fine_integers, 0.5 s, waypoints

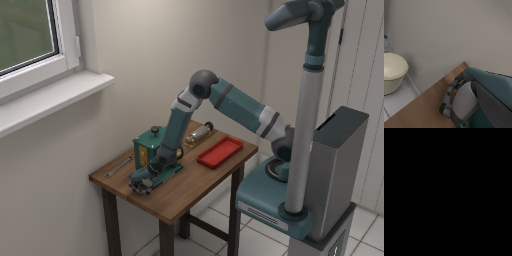R 599 156 6, 0 0 -100, 97 25 -1, 1, tips 18 35 106, 18 58 108, 6 45 63. Base. Camera -524 1267 1266, 52 -67 -52, -79 -62 0
59890,15559,561,-19205,-24823,64,145,1760,3464,10568,1830,5750,10825,631,4468,6267,0,0,0

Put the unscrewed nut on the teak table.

59901,15568,-495,-19249,-24836,47,45,1796,3957,10371,1923,5280,10608,630,4419,6330,3,0,-2
